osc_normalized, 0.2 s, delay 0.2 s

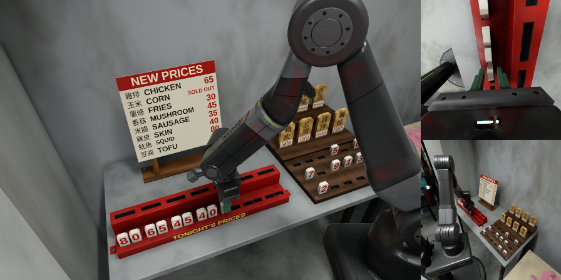R 241 405 30, 0 0 -100, 93 36 0, 28. Base. Camera -294 399 685, 79 5 -61, 3 -100 -5

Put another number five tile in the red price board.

[0.057, -0.091, 0.097, 0.000, 0.000, 0.000, 0.49, 0.000, 0.000, 0.000]
